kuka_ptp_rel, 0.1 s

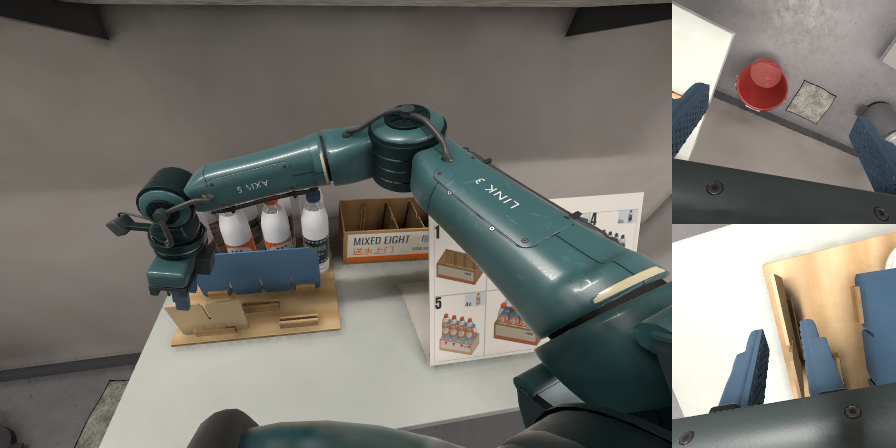R joints 99 2 -103 81 -80 64 3, 457 117 137, 7 25 -97, 97 -26 0, 26. L joints 30 116 -6 121 123 -100 26, 272 396 329, 0 0 -100, 0 100 0, 110. Torso joints 395. Base. Head -21 39. Camera 109 -31 515, 73 -28 -63, -36 -93 0

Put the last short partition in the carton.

R: PTP_REL {A1 -0.72, A2 -0.27, A3 -0.45, A4 -0.39, A5 -0.54, A6 -0.56, A7 -0.03}
L: PTP_REL {A1 0.11, A2 -0.01, A3 -0.10, A4 0.02, A5 -0.01, A6 -0.01, A7 -0.02}
